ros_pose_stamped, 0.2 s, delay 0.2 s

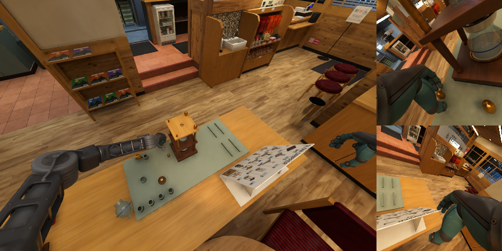R 536 -458 411, 0 0 -100, 99 -11 0, 62, tips 15 8 125, 23 85 126, 6 85 126, -10 41 66. L 635 298 28, 0 9 -100, -100 6 0, 35, tips 15 -22 124, 23 -72 125, 7 -72 125, -10 -40 66. Head 13 52. Camera 234 16 815, 61 13 -78, 22 -98 0
right_pose: {position: {x: 0.5363, y: -0.4582, z: 0.4111}, orientation: {x: -0.745, y: -0.668, z: 0.002, w: 0.001}}
right_gripper: {position: 0.0620}
right_thumb: {thumb_x: 0.0148, thumb_y: 0.0082, thumb_z: 0.1246}
right_index: {index_x: 0.0235, index_y: 0.0851, index_z: 0.1259}
right_middle: {middle_x: 0.0062, middle_y: 0.0852, middle_z: 0.1257}
right_ring: {ring_x: -0.0099, ring_y: 0.0405, ring_z: 0.0658}
left_pose: {position: {x: 0.6350, y: 0.2985, z: 0.0277}, orientation: {x: -0.686, y: 0.726, z: 0.031, w: 0.032}}
left_gripper: {position: 0.0348}
left_thumb: {thumb_x: 0.0151, thumb_y: -0.0221, thumb_z: 0.1238}
left_index: {index_x: 0.0234, index_y: -0.0716, index_z: 0.1248}
left_middle: {middle_x: 0.0066, middle_y: -0.0722, middle_z: 0.1251}
left_ring: {ring_x: -0.0099, ring_y: -0.0399, ring_z: 0.0657}
head: {pan: 0.219, tilt: 0.901}

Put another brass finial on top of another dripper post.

right_pose: {position: {x: 0.5363, y: -0.4580, z: 0.4110}, orientation: {x: -0.744, y: -0.668, z: 0.002, w: 0.001}}
right_gripper: {position: 0.0619}
right_thumb: {thumb_x: 0.0148, thumb_y: 0.0085, thumb_z: 0.1246}
right_index: {index_x: 0.0234, index_y: 0.0853, index_z: 0.1259}
right_middle: {middle_x: 0.0062, middle_y: 0.0854, middle_z: 0.1257}
right_ring: {ring_x: -0.0099, ring_y: 0.0405, ring_z: 0.0659}
left_pose: {position: {x: 0.6351, y: 0.2988, z: 0.0280}, orientation: {x: -0.686, y: 0.726, z: 0.031, w: 0.033}}
left_gripper: {position: 0.0267}
left_thumb: {thumb_x: 0.0151, thumb_y: -0.0261, thumb_z: 0.1238}
left_index: {index_x: 0.0234, index_y: -0.0685, index_z: 0.1248}
left_middle: {middle_x: 0.0066, middle_y: -0.0672, middle_z: 0.1251}
left_ring: {ring_x: -0.0099, ring_y: -0.0407, ring_z: 0.0650}
head: {pan: 0.216, tilt: 0.903}
